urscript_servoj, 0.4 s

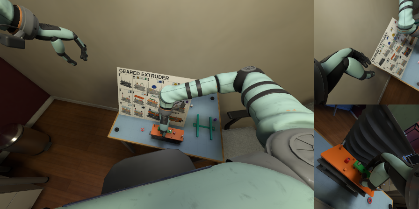R joints 64 45 -89 105 129 -76 -73, 280 -101 100, -2 1 -100, -90 43 3, 6, tips 15 25 90, 15 50 92, 5 38 53. L joints 90 77 -65 113 119 -70 30, 465 161 437, 1 0 -100, -66 75 -1, 20, tips 13 -23 105, 20 -56 105, 5 -56 105. Torso joints 304. Base. Head -13 54. Camera 98 -14 679, 51 -13 -85, -22 -98 2
servoj([1.1227, 0.7877, -1.5499, 1.8249, 2.2460, -1.3239, -1.2753]) # right
rq_move(236) # right
set_thumb([0.015, 0.025, 0.090]) # right
set_index([0.015, 0.050, 0.092]) # right
set_middle([0.005, 0.038, 0.053]) # right
servoj([1.5689, 1.3377, -1.1282, 1.9729, 2.0849, -1.2277, 0.5247]) # left
rq_move(191) # left
set_thumb([0.013, -0.023, 0.105]) # left
set_index([0.020, -0.056, 0.105]) # left
set_middle([0.005, -0.056, 0.105]) # left
set_torso([0.304])
set_base([0.000, 0.000, 0.0000])
set_head([-0.2208, 0.9497])

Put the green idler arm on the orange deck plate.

servoj([1.1203, 0.7887, -1.5513, 1.8274, 2.2318, -1.3176, -1.2725]) # right
rq_move(255) # right
set_thumb([0.015, 0.029, 0.089]) # right
set_index([0.016, 0.045, 0.089]) # right
servoj([1.5681, 1.3369, -1.1282, 1.9714, 2.0851, -1.2273, 0.5234]) # left
rq_move(189) # left
set_middle([0.005, -0.055, 0.105]) # left
set_base([0.000, 0.000, 0.0004])
set_head([-0.2216, 0.9475])
